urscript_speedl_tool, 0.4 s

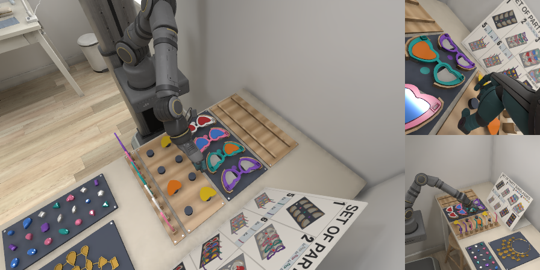R -32 569 283, -4 100 5, 60 7 -80, 29, tips 13 11 91, 13 68 92, 5 37 63. Base. Camera 1434, -1 82 57, 100 2 0

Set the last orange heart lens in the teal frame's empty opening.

speedl(in_tool([-0.165, 0.022, 0.017, -0.10, -0.01, 0.00]), a=5)
rq_move(170)
set_thumb([0.000, -0.002, 0.001])
set_index([0.000, 0.001, 0.000])
set_middle([0.000, 0.000, -0.003])
set_base([0.000, 0.000, 0.000])
